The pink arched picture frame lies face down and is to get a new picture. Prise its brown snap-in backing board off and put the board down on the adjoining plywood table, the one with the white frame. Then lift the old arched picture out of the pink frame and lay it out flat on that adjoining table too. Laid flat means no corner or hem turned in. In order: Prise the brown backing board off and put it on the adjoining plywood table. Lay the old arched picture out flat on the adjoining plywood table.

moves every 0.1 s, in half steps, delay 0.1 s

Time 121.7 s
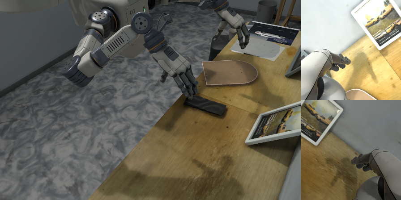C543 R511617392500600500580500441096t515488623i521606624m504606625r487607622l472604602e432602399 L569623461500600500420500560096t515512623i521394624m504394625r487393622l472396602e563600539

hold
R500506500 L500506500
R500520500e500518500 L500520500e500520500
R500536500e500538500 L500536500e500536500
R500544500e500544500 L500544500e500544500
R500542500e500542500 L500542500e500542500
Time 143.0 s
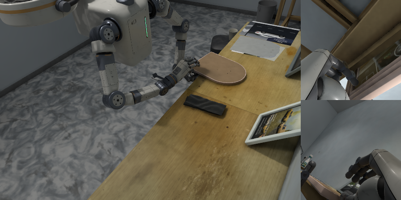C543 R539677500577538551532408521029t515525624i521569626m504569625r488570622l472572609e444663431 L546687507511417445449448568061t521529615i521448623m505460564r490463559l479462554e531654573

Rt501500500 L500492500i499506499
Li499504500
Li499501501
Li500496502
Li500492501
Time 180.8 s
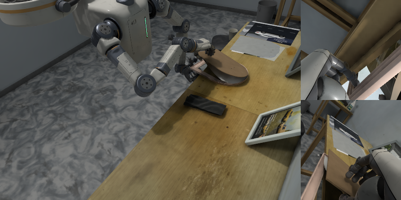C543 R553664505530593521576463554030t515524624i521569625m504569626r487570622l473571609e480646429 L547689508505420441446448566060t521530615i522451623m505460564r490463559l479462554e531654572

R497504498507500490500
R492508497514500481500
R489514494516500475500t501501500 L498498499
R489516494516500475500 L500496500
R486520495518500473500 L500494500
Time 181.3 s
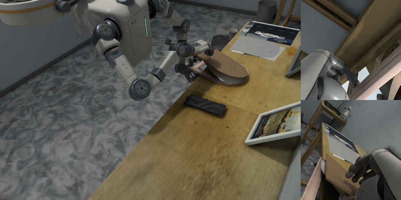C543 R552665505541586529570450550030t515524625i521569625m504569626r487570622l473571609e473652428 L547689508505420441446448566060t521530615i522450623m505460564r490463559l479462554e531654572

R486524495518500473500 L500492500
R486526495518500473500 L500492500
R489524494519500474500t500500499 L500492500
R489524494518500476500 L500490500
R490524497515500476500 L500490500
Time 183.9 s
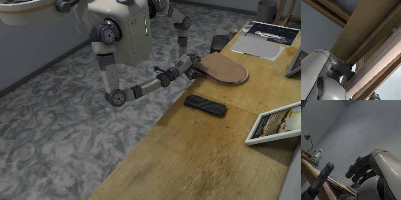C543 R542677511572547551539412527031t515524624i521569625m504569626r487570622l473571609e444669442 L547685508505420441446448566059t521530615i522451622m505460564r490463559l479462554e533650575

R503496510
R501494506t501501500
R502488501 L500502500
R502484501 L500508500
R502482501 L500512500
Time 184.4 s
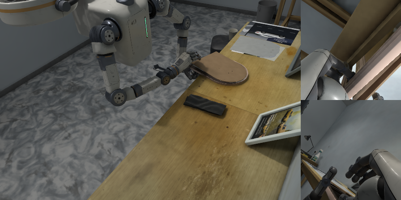C543 R542675513572547551539412527030t515524624i521569625m504569626r487570622l473571609e444669443 L547685508505420441446448566059t521530615i522451622m505460564r490463559l479462554e533650575

R503482500 L500512500
R503480500 L500512500
R503482500 L500514500
R503484500 L500512500
R503486500 L500508500
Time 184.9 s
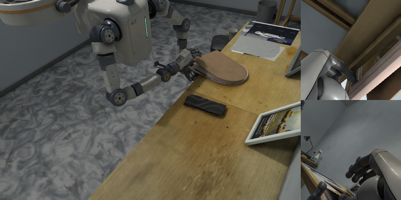C543 R543671513572548551539412527030t515524624i521569625m504569626r487570622l473571609e445669443 L547688508505420441446448566059t521530615i522451622m505460564r490463559l479462554e531653573

hold
R500498500t499501501
R500498500
Rt499501500
hold
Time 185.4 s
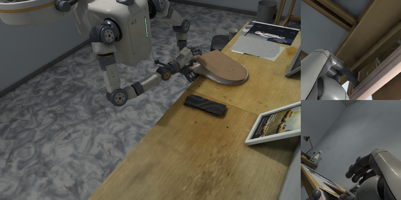C543 R543669513572547551539412527031t515524625i521569625m504569626r487570622l473571609e445669443 L547689508505420441446448566059t521530615i522451622m505460564r490463559l479462554e531654572

R507502498502498497500
R512504494503498492500
R517508490504500491500
R519508492506500492500t500501500
R520508490505500494500
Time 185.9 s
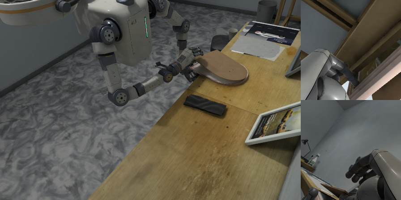C543 R545669512574543552535410525030t515524625i521569625m504569626r487570622l473571609e448669442 L547689508505420441446448566059t521530615i522451622m505460564r490463559l479462554e531654572

R520506490505500494500
R519506492
R515506494t501501499
R509502494
hold
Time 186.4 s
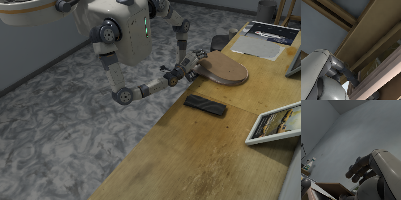C543 R550671510575538554531408522030t515524625i521569625m504569626r487570622l473571609e452668442 L547689508505420441446448566059t521530615i522451622m505460564r490463559l479462554e531654572

hold
R500500500
R500500500501500498500t499499500i500495500m500494499r500495500l500495500
R498502499500500493500
R497506498498500489500i500494500m500494500r500495500l500495500
R496506499500500487500t500499500i500494500m500495500r500495500l500496500
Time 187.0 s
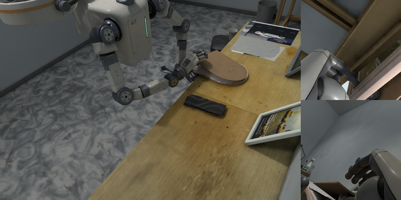C543 R551671510576536554529407522027t515523624i521566626m504565625r487566622l473568609e453668442 L547689508505420441446448566059t521530615i522451622m505460564r490463559l479462554e531654572

R496506499500500487500i500494500m500495500r500495500l500496500
R497504498498500486500i500494500m500495500r500495500l500496500
R497504498498498486500i500494500m500495500r500494500l500496500
R497502498498498486500i500494500m500495500r500495500l500496500
R498498499496498485500i500494500m500495500r500494500l500496500
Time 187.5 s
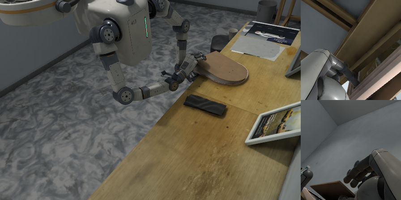C543 R550672509580527554517404523021t515522624i521557626m504557625r487558622l472561609e453668443 L547689508505420441446448566059t521530615i522451622m505460564r490463559l479462554e531654572

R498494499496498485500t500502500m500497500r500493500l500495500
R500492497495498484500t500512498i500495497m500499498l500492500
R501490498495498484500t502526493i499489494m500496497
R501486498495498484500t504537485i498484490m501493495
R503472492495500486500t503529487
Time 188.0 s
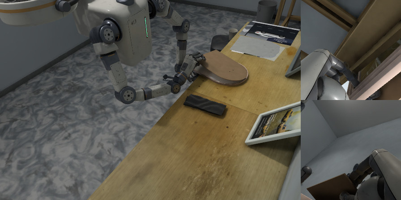C543 R550671508582518554503404526008t516528623i521548624m504552624r487550622l472553609e456668444 L547689508505420441446448566059t521530615i522451622m505460564r490463559l479462554e531654572

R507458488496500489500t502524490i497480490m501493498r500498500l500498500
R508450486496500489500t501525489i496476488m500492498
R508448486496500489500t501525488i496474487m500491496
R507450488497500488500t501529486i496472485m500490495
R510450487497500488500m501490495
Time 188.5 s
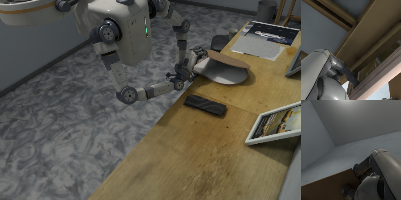C543 R551659506584510554491405531000t518538621i521550625m504548624r487548622l472549609e458666440 L547689508505420441446448566059t521530615i522451622m505460564r490463559l479462554e531654572

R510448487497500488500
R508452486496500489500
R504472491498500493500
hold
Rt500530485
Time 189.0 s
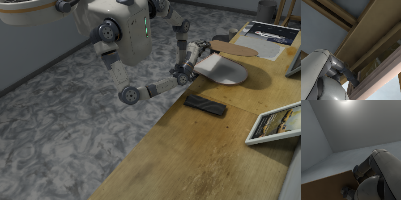C543 R554648502584504554483407534000t518537622i521549625m503545623r487547622l472549609e461663436 L547689508505420441446448566059t521530615i522451622m505460564r490463559l479462554e531654572

hold
R498500496500502500500
R487502470500514500500t499530486
R476502442501528498500
R470504427501536498500t498530486m502491494
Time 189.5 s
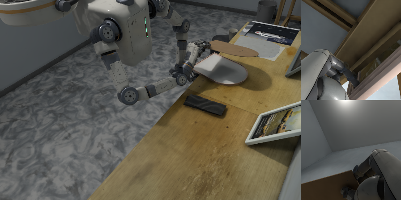C543 R553647500586504550484407534000t518537622i521549625m503545624r487547622l472549609e458664435 L547689508505420441446448566059t521530615i522451622m505460564r490463559l479462554e531654572

R471504428501536498500
R474504428501536498500
R473502430501536498500
R470504430500536500500
R467506430501536498500
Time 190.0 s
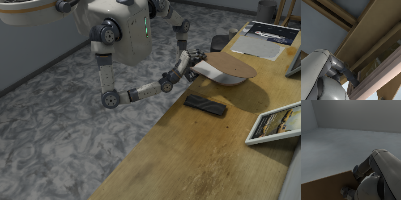C543 R546648478598503519496407536000t518536622i521549625m506546624r487547622l472549609e437668439 L547689508505420441446448566059t521530615i522451622m505460564r490463559l479462554e531654572

R462506434502536497500
R455506441504536498500
R448506443504536498500
R445508443504536498500t497529486
R445508443502536497500
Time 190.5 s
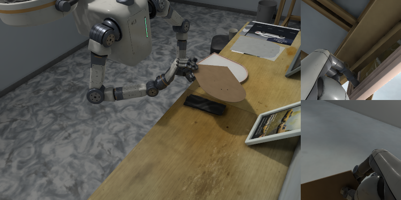C543 R536650461599503489507406534000t518536622i521549625m506546624r487547622l472549609e419668451 L547689508505420441446448566059t521530615i522451622m505460564r490463559l479462554e531654572

R444508445502536497500
R445506446504536498500
R448508446504536498500
R447512450502536497500
R444516458504534495500
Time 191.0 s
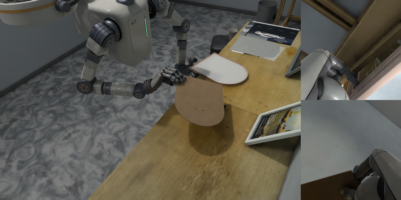C543 R519653443588504454517405526000t518536622i521549625m506546624r487547622l472549609e406664466 L547689508505420441446448566059t521530615i522451622m505460564r490463559l479462554e531654572

R444522468505530496500
R444528478505528496500e484482541
R443534482505526496500t496529486i497473484e484484531
R446534485505524496500e487486518
R454532488505520496500e492490511
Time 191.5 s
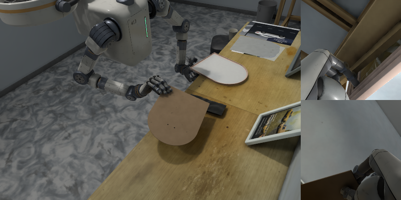C543 R503659433572504431521403516000t518536622i521549625m506546624r487547622l472549609e401660478 L547689508505420441446448566059t521530615i522451622m505460564r490463559l479462554e531654572

R466528492504516495500e495496504
R478524496502512497500e500502497
R487522498e500502493
R490522500501504498500e504502495
R493520500501504498500t495528487m500490493e504504501
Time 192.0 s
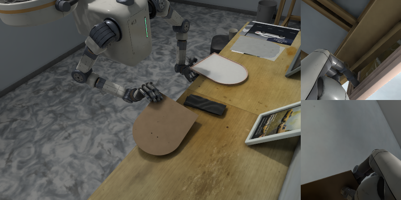C543 R494666431563505422520402510000t517536622i521549625m506546624r487547622l472549609e400659479 L547689508505420441446448566059t521530615i522451622m505460564r490463559l479462554e531654572

R497512500
hold
R500500500499500502500
hold
R500500500t497522491i498479489m501492494
